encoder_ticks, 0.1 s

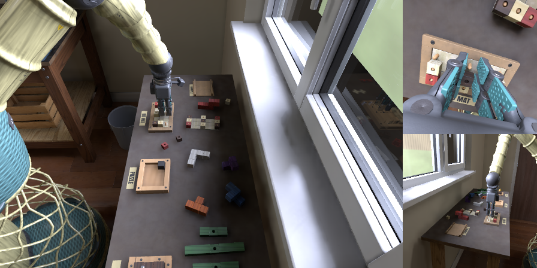R joints 131 6 27 105 -40 -38 78, 705 -28 48, 0 1 -100, -49 -87 -1, 19. Torso joints 554. Base. Camera 400 -803 779, 36 58 -73, 86 -52 1
3542,2112,2361,3247,1591,1620,2937,19,554,0,0,2048

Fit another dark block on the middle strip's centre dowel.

3537,2105,2354,3247,1587,1631,2941,0,553,0,0,2048
